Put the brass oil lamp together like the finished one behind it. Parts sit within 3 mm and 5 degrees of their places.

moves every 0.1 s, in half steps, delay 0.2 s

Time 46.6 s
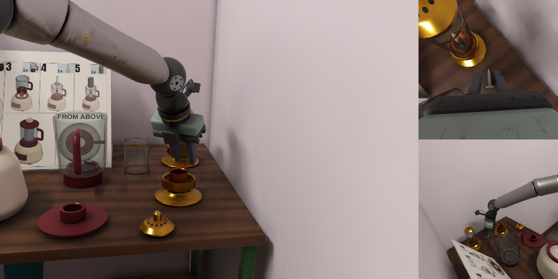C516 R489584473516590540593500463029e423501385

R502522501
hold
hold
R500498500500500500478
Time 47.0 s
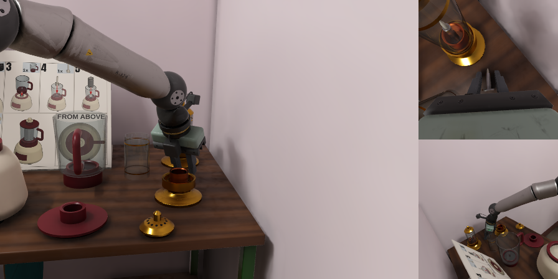C516 R490590473516590540593500463029e423505386

hold
hold
hold
hold
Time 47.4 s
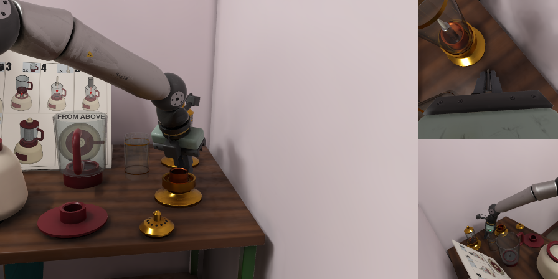C516 R490589473516590540593500463011e423505386

hold
R498478496
R494452491500502500500
R483436474500506500500
R473436453500508500500
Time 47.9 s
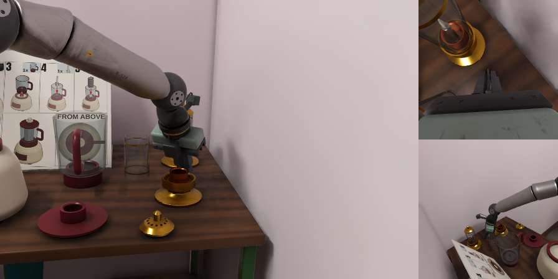C516 R489586472516590541593500463011e422500385

R463448437500508500500
R454470426499508502500
R450490421497508501500
R452500417497508501500
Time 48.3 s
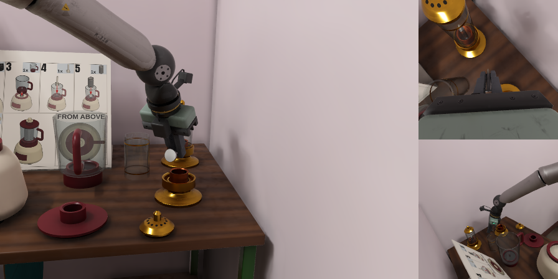C516 R481573459519590540590500457011e413476381

R451512419499508502500
R454524421500508500500
R459542429500510500500
R467554442499508502500
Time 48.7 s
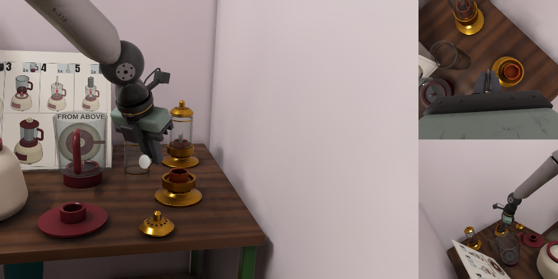C516 R470576441522590539587500451011e409461373

R480554465497506501500
R493544486
R497530498
R500516500
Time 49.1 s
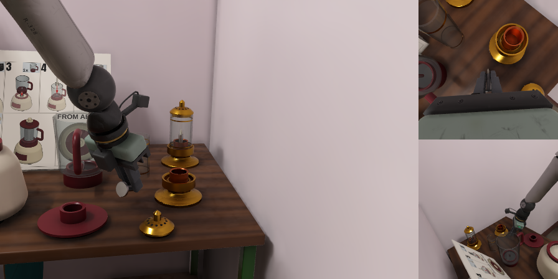C516 R465587432523590536585500447011e414462371

R500508500
R500506500502500501518
hold
R500500500500500500500
